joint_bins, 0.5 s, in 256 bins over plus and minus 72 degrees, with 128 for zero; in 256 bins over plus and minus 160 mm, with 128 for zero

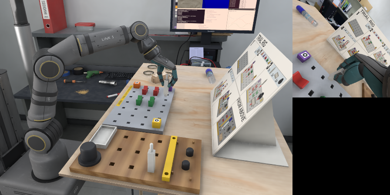R joints -6 7 32 77 -26 68 40, 462 224 91, -1 0 -100, 100 1 -1, 11, tips 13 28 104, 17 52 105, 4 51 105. Torso joints 509. Base. Camera 576 -590 438, -21 87 -44, 97 23 -1

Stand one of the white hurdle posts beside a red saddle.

128 128 128 132 127 125 130 0 128 128 128 128 128 128 128 128 128 128 128 128 128
